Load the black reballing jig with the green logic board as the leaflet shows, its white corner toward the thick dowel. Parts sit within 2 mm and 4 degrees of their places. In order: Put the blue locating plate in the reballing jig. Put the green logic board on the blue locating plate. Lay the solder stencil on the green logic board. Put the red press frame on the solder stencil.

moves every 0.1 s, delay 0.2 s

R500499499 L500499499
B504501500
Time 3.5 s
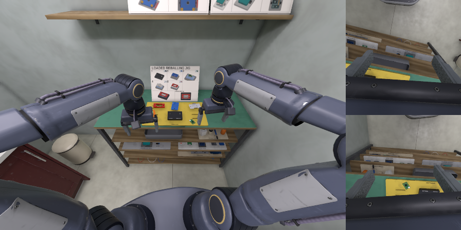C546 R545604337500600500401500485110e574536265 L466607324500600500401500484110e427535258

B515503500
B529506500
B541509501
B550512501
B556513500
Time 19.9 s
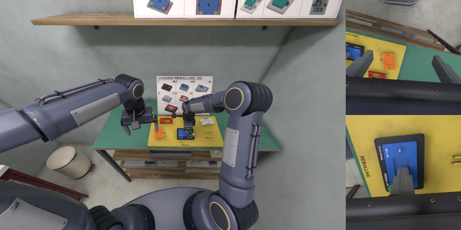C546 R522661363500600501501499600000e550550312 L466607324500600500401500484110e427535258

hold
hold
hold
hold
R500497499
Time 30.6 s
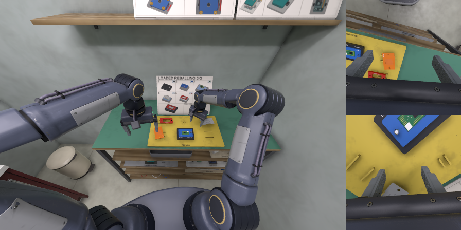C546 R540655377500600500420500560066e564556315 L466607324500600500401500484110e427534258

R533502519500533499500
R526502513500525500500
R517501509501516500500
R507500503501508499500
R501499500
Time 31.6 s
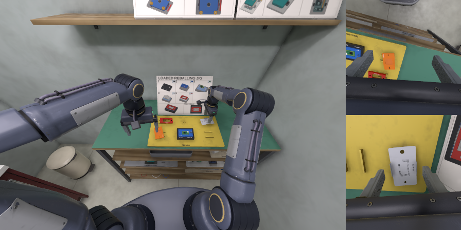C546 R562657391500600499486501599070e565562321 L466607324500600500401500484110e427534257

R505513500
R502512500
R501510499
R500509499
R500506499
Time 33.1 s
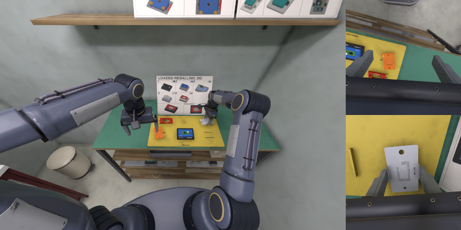C546 R564666391500600500485500599057e566566324 L466607324500600500401500484110e427534257

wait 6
R499498499
hold
R499499499
hold
hold
R499489499500499500500
R497479497500496500500
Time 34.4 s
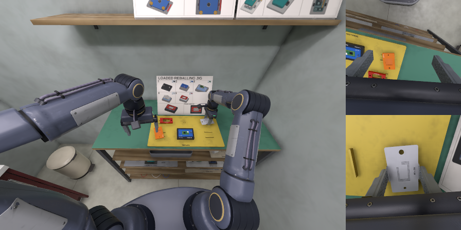C546 R564666391500600500485500599057e566566324 L466607324500600500401500484110e427534257

R490476493500486500500
R484479488500475500500
R480484486500468500500e504489489
R479490486500464500500e505492492
R480495486500462500500
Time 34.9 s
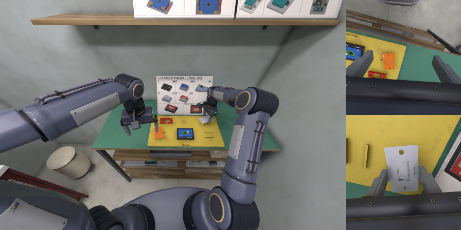C546 R560657389500600500464500593057e566561320 L466607324500600500401500484110e427534257

R481496487500462500500
R482498488500462500500
R483499488500462500500
R483499487500462500500
R483499488500462500500
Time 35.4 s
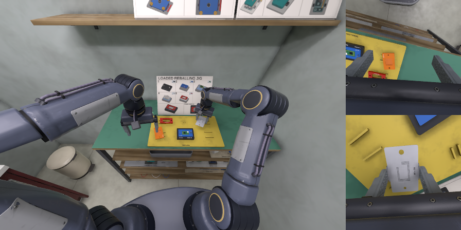C546 R549654381500600500408500540057e568557316 L466607324500600500401500484110e427535258

R484500488500461500500
R484500488500462500500
R483499488500462500500
R483499488500463500500e505503501
R483499488500462500500
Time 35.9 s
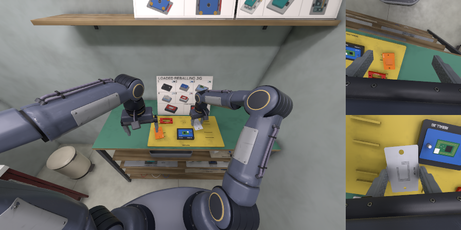C546 R540654375500600500405500468057e569556314 L466607324500600500401500484110e427535258

R483500488500461500500
R483500488500462500500
R482500487500462500500
R481502486500463500500
R481504486500466500500
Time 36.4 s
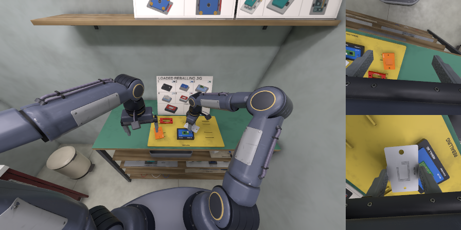C546 R530655369500600500452500412057e571557314 L466607324500600500401500484110e427535258

R484504489500475500500
R488504492500483500500
R494502495500492500500
R498500498500498500500
hold
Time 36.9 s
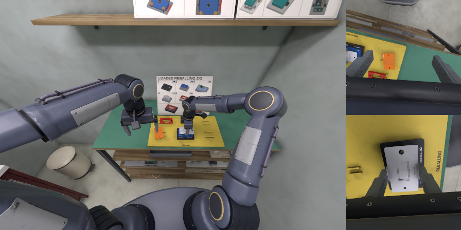C546 R522657363500600500499500400057e570558316 L466607324500600500401500484110e427535258

R500499499500500500500
R500500499
R498503499
R497506498
R498507498
R499507499
R500507499
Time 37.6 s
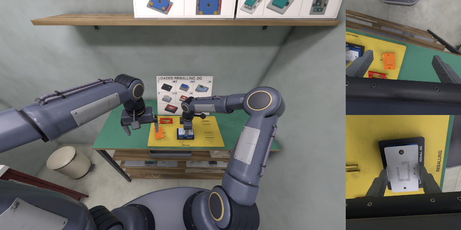C546 R521659363500600500500500400057e570559317 L466607324500600500401500484110e427535258

R500508499
hold
R500501499
hold
hold
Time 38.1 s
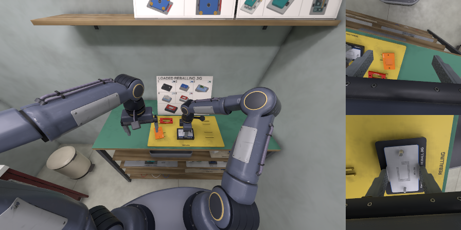C546 R521662363500600500500500400057e569561319 L466607324500600500401500484110e427535258

R500500499500500500514
hold
hold
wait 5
R500490499
R499482500500501500503
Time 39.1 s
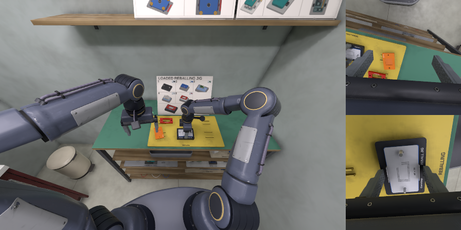C546 R521663363500600500500500400071e569561319 L466607324500600500401500484110e427535258

R495478503499507501500
R489480508499514501510e495500501
R482489515499523501500
R476498520498531501513
R474501522497534502500
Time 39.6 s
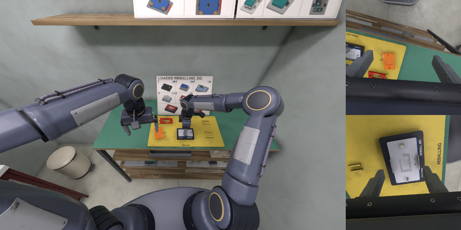C546 R520655364499600499492499400071e569559317 L466607324500600500401500484110e427535258

R473501522497535502506
R474501522497534501500
R474502522497533500507
R473502522497534500500
R474501521497534501506
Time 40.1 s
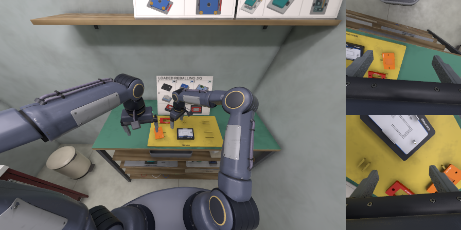C546 R505654377495600495433493426094e556565325 L466607324500600500401500484110e427534258

R476501521497533501500
R479501519497528500500
R484501513497521500500
R490500508498514500500
R496499503
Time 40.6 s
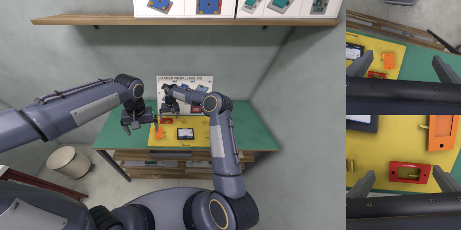C546 R491655389491599493403490480107e540574332 L466607324500600500401500484110e427534257

hold
R500499499500500500500
hold
hold
hold
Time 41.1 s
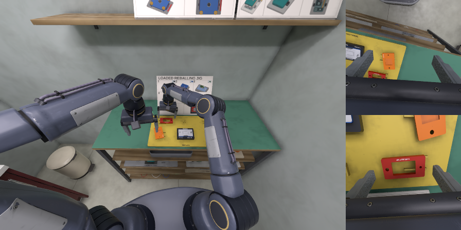C546 R489656391490599492401490493107e537577333 L466607324500600500401500484110e427534257

hold
R501500499
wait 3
R499507501
R498515504
R499517503499500501500
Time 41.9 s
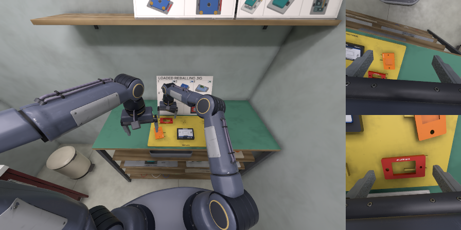C546 R489656391490599492401490493107e537577333 L466607324500600500401500484110e427534257

R499515501
R499513499
R499510498
R499506498
hold
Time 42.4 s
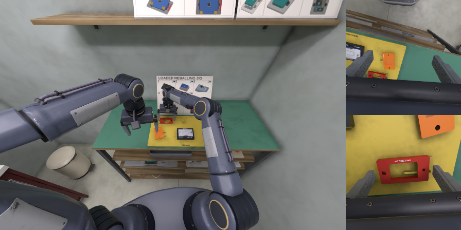C546 R488664393489599490401489493107e535583335 L466607324500600500401500484110e427534257

R500499499
R500499499500500500460
R500499499500500500460
R500499499500500500460
hold
R501499499500500500460
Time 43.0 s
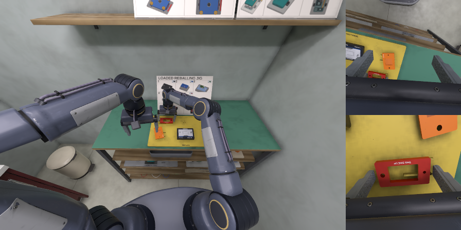C546 R487666393489599491401489493107e535584336 L466607324500600500401500484110e427534257

R501499499500500500490
R501499499500500500490
R500499499500500500490
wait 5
R502491500e503499500
R504481499e506493498
R510475493501501500500e512482494
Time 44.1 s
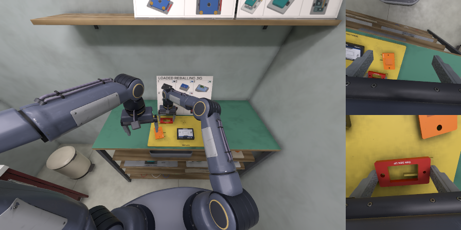C546 R487666393489599490401489493095e535584336 L466607324500600500401500484110e427534257

R519475484
R530480473501502498500
R538488464502503496500
R542495460504503495500
R543499460504503495500
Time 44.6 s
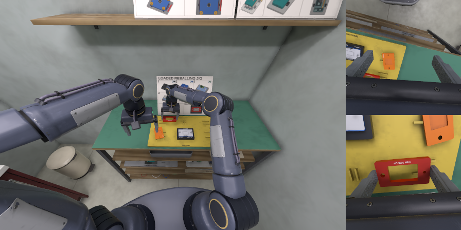C546 R494656388490599492401489494095e544571330 L466607324500600500401500484110e428534257

R539502463503503495500
R534504467503503496500
R525505476502502497500
R514504486
R507503493
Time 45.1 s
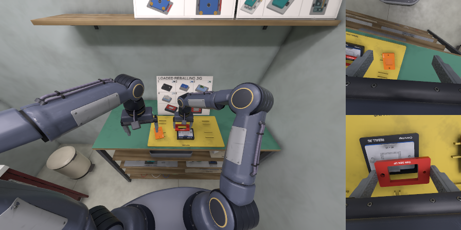C546 R515655368498600499400498499095e558553315 L466607324500600500401500484110e427535258

R502500497
hold
hold
hold
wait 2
R499499499
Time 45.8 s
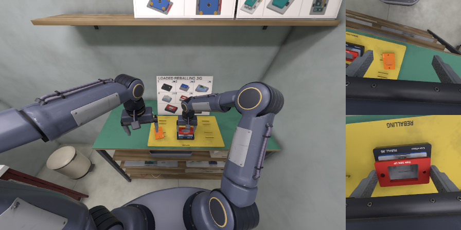C546 R521657363500600500400500501095e560552312 L466607324500600500401500484110e427535258

hold
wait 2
R500503500
R501506501
R501507501
R500506499
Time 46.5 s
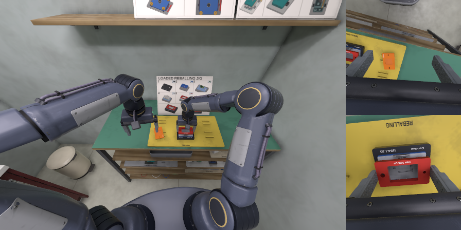C546 R521658363500600500400500500095e559552313 L466607324500600500401500484110e427535258

R500507499500501500500
R500507499
R500504499
hold
R500500499500500500500
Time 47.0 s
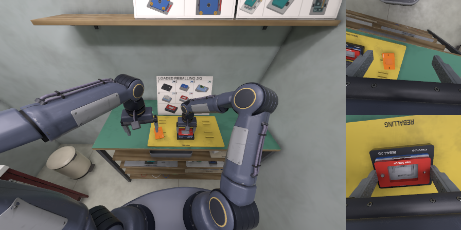C546 R521662363500600500400500501095e559554315 L466607324500600500401500484110e427535258

hold
hold
R500501499500500500514
hold
hold
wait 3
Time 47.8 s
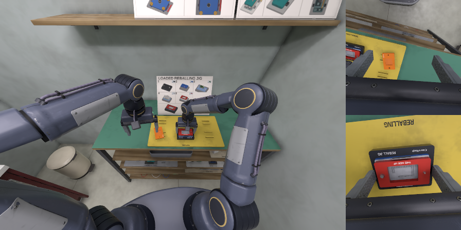C546 R521662363499600500400499501105e559554315 L466607324500600500401500484110e427535258

R500488499
R500478499
R500469497
R500463495
R500457491e508486479
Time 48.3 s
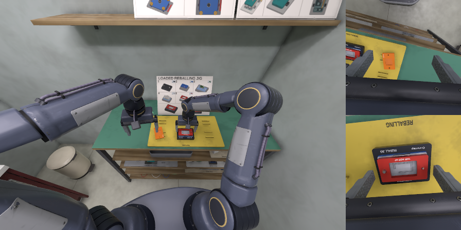C546 R521658363499600500400499501109e560552313 L466607324500600500401500484110e427535258

R499455488500500499500e508486477
R500464490
R500478493
R500489497
hold
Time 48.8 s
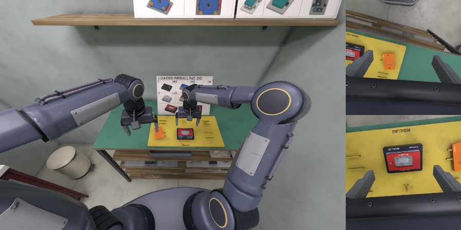C546 R521635359500600500400500501109e563545302 L466607324500600500401500484110e427535258

hold
hold
hold
hold
hold
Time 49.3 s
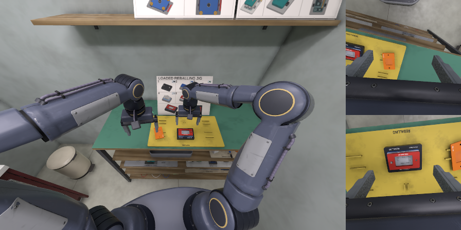C546 R521634358500600500400500501109e563544300 L466607324500600500401500484110e427535258

hold
hold
hold
hold
hold
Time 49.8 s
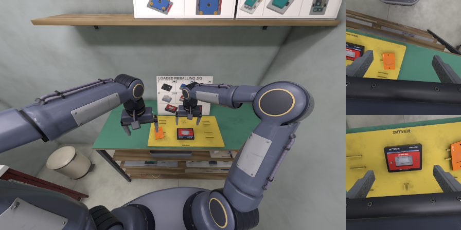C546 R521634358500600500400500501109e563544300 L466607324500600500401500484110e427535258

done
